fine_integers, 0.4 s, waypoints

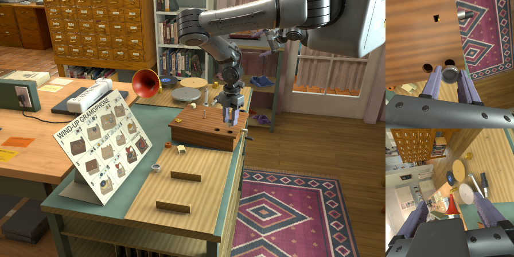R 505 -258 345, 88 -2 -47, -47 -7 -88, 94. L 339 182 147, 0 0 -100, -100 1 0, 34. Base. Camera -389 1195 798, 60 -64 -49, -73 -68 -1
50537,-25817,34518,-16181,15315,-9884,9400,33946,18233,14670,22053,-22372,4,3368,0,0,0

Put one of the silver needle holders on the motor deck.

50538,-25823,34514,-16183,15315,-9888,9400,33928,18218,14316,21988,-22307,-4,35,-7,5,2
